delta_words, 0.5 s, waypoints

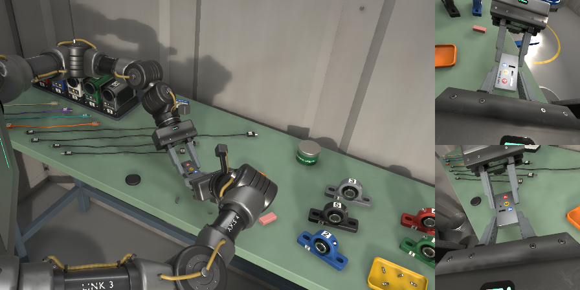R 2 799 850, -46 54 71, 84 1 54, 40. L -22 793 888, 45 55 -70, -84 -1 -54, 40. Camera 1728, 4 62 78, 100 -7 0

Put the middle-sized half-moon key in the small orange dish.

R right 0 tipaway 0 close 40 L up 2 open 13
